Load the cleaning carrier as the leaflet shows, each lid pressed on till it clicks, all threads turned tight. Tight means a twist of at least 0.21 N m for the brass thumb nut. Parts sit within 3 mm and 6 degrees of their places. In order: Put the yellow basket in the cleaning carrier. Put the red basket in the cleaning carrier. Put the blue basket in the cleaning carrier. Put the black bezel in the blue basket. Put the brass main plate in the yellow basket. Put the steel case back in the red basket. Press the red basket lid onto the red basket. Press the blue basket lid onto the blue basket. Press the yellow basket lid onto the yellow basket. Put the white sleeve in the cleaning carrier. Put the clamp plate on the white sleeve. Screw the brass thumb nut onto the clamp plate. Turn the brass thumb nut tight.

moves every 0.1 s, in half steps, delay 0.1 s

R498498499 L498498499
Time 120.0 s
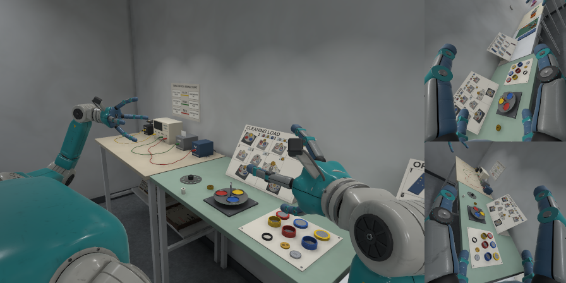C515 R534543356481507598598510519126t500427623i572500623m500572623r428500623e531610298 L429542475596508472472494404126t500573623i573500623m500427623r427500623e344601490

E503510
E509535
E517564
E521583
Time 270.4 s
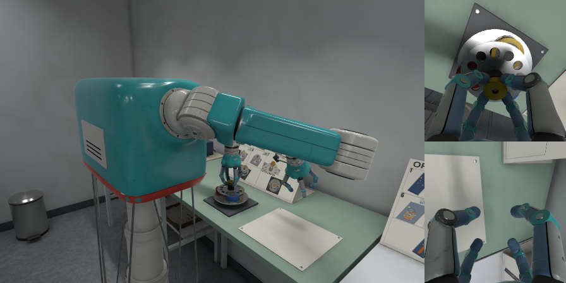C515 R580602461534590526594470482059t500464623i537500623m500536623r464500623e568541376 L518612499500600500598500518026t500520622i519500623m500480623r480500623e461548543

L498498499501606498500
L497498501501604498500
L497498501501604498500
L497498501503606499500
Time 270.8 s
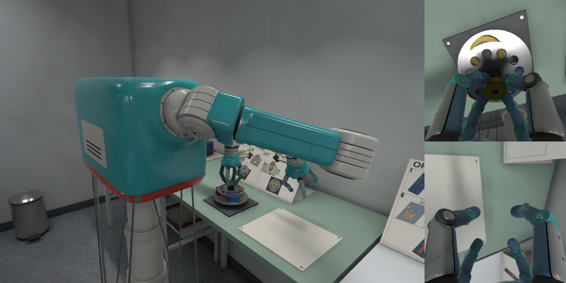C515 R580602461534590526594470482059t500464623i537500623m500536623r464500623e568541376 L518612499500600500581500442026t500520622i519500623m500480623r480500623e462545543

L497498501503606499500
L497498501500604500500t500490495i484500492m500515493
L497498501500604500500
L497498501501604498500
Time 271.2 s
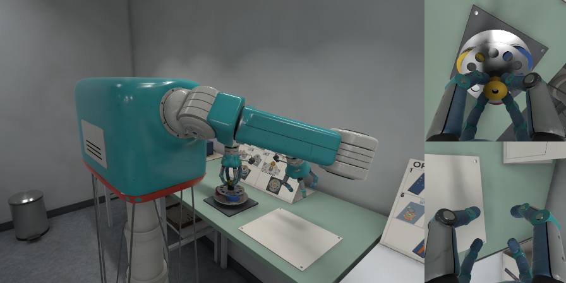C515 R580602461534590526594470482059t500464623i537500623m500536623r464500623e568541376 L518612499500600500525500403026t500520622i520500623m500480623r480500623e463542543

L497498501501604498500
L497498501501606498500
L497498501503606499500
L497498501503604499500
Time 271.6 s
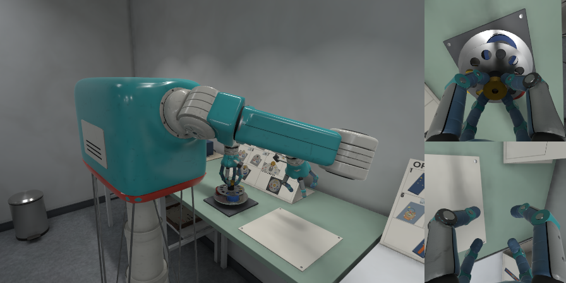C515 R580602461534590526594470482059t500464623i537500623m500536623r464500623e568541376 L518612499501600500447500415026t500520622i520500623m500480623r481500623e464538543

L497498501500604500500
L497498501500606500500
L497498501501606498500t500492496i485500493m500513494r513500494
L497498501503604499500t500497499i494500498m500506498r506500498
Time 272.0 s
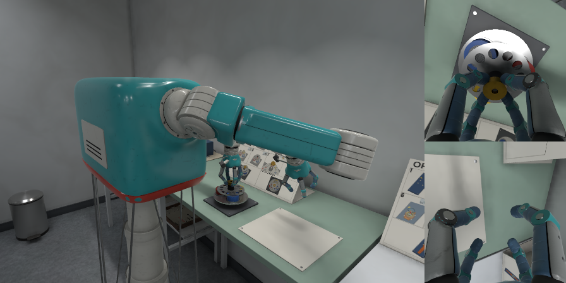C515 R580602461534590526594470482059t500464623i537500623m500536623r464500623e568541376 L518612499501600500402500479026t500519622i520500623m500480623r481500623e465536543

L498498499502602501500t500501500i501500500m500499500r499500500e501498498
L498498499500570500500t500502500i502500500m500499500r498500500
L498498499500526500500t500503500i503500500m500497500r497500500
L498498499t500504500i503500500m500497500r497500500
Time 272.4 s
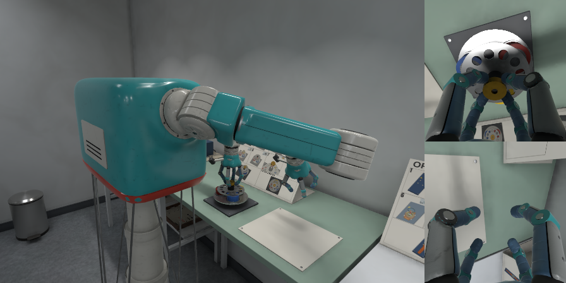C515 R580602461534590526594470482059t500464623i537500623m500536623r464500623e568541376 L518612499500600500407500538030t500521622i522500623m500478623r479500623e466535543

Lt500502500
L498496499500498500500t500501500i503500500m500498500r498500500
L498496499500464500500t500501500r498500500
L498498499500422500500t500502501m500499500r498500500
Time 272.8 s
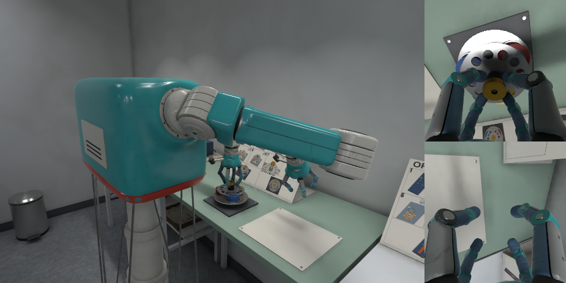C515 R580602461534590526594470482059t500464623i537500623m500536623r464500623e568541376 L518612499500600500404500527036t500524622i525500623m500475623r476500623e466535543

L498498499500402500500m500499500
L498498499500396500500
L498498499498394499500
L501496498498396499500
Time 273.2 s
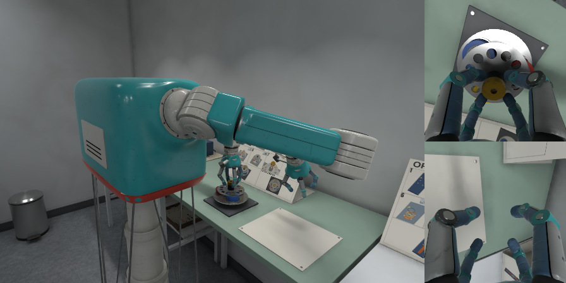C515 R580602461534590526594470482059t500464623i537500623m500536623r464500623e568541376 L518612499500600500408500461038t500526623i526500623m500474623r474500623e465536543

L500496500499396502500
L498498499499396502500
L498498499500394500500
L498496499498394499500
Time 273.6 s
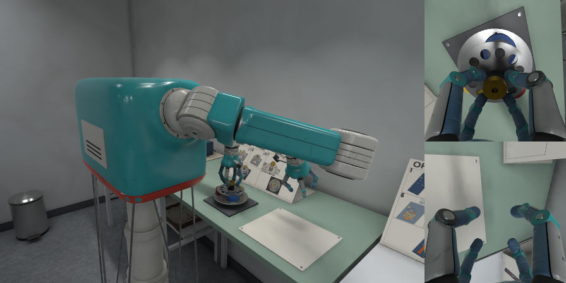C515 R580602461534590526594470482059t500464623i537500623m500536623r464500623e568541376 L518612499500600500473500404038t500526623i526500623m500474623r474500623e464539543

L498498499498396499500e492522502
L498498499499396502500
L499498497499396502500
L498496499500396500500
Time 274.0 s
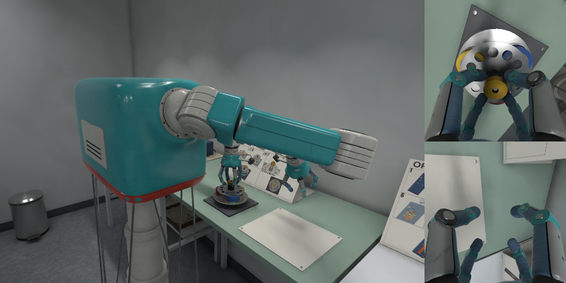C515 R580602461534590526594470482059t500464623i537500623m500536623r464500623e568541376 L518612499500600500541500409038t500526623i526500623m500474623r474500623e463542543

L498496499500394500500
L500498500500394500500
L498498499500396500500
L498496499500396500500
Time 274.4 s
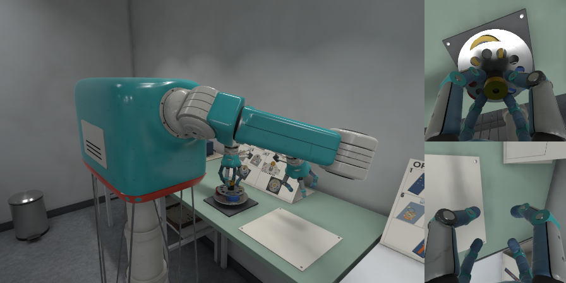C515 R580602461534590526594470482059t500464623i537500623m500536623r464500623e568541376 L518612499500600500597500476038t500526623i526500623m500474623r474500623e462546543

L498498499497396501500
L498498499497396501500
L499498497500396500500
L499498497500394500500
